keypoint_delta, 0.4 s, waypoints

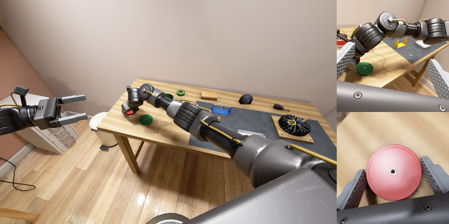R -240 573 595, -38 81 44, 76 1 64, 83. L -312 323 349, 88 12 45, 46 -5 -89, 110. Camera 1413, 0 71 70, 100 0 0

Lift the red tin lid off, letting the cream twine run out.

R499504500508501507494501494 L500500500
